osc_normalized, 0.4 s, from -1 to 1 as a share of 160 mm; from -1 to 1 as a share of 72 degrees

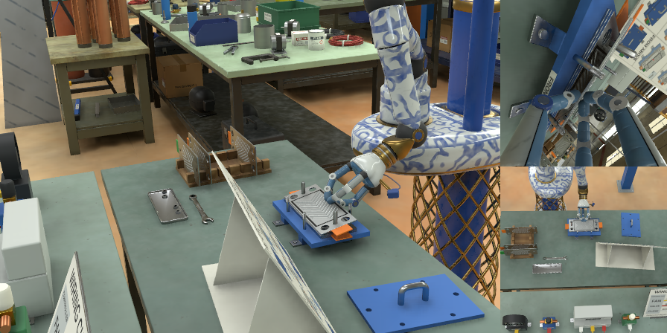R 426 273 66, 85 0 -53, 53 -1 85, 4, tips 0 -14 146, 7 4 145, -7 4 145. Base. Camera 1025 1493 703, -29 -88 -37, -94 33 -5

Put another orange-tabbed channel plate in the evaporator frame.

[-0.050, 0.001, -0.004, 0.002, 0.009, 0.000, 0.77, 0.000, -0.006, 0.006, 0.010, 0.004, 0.006, -0.010, 0.004, 0.006, 0.000, 0.000, 0.000]
